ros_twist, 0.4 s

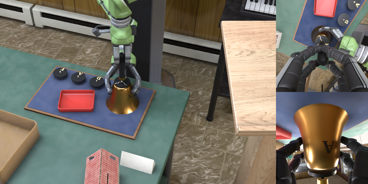R 596 -77 72, 81 -5 -58, 6 100 0, 79, tips 18 -48 146, 18 47 146, -18 40 146, -18 -41 146. L 596 -77 222, 0 0 -100, -100 -9 0, 0, tips 19 4 146, 18 -5 145, -18 -4 145, -18 5 145. Base. Camera 1614 -53 1065, -71 2 -70, 2 100 1

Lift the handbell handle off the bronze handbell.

right_twist: {linear: {x: 0.000, y: 0.000, z: 0.000}, angular: {x: 0.00, y: 0.00, z: 0.00}}
right_gripper: {position: 0.065}
right_thumb: {thumb_x: 0.000, thumb_y: -0.026, thumb_z: 0.005}
right_index: {index_x: 0.000, index_y: 0.044, index_z: 0.012}
right_middle: {middle_x: 0.000, middle_y: 0.038, middle_z: 0.012}
right_ring: {ring_x: 0.000, ring_y: -0.041, ring_z: 0.012}
left_twist: {linear: {x: 0.013, y: 0.017, z: 0.004}, angular: {x: 0.00, y: 0.00, z: 0.01}}
left_gripper: {position: 0.000}
left_thumb: {thumb_x: -0.001, thumb_y: 0.020, thumb_z: 0.021}
left_index: {index_x: 0.000, index_y: -0.024, index_z: 0.031}
left_middle: {middle_x: 0.000, middle_y: -0.023, middle_z: 0.033}
left_ring: {ring_x: 0.000, ring_y: 0.027, ring_z: 0.035}
cmd_vel: {linear: {x: 0.000, y: 0.000}, angular: {z: 0.000}}
